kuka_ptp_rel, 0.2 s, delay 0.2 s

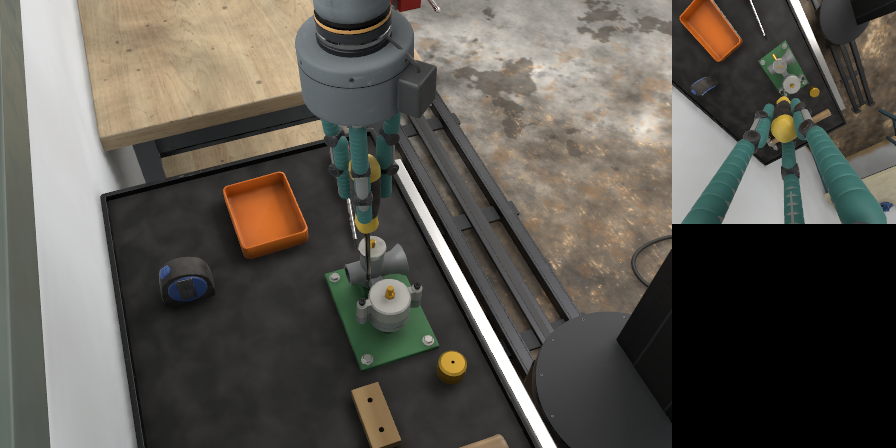R joints -4 6 51 46 -31 104 -134, 682 12 1231, -5 4 -100, -99 -16 4, 31. Torso joints 984. Base. Camera 850 456 1775, -18 -60 -78, -95 32 -2

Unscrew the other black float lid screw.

PTP_REL {A1 -1.36, A2 4.78, A3 0.80, A4 0.82, A5 1.19, A6 0.34, A7 19.41}
GRIP(0.9)
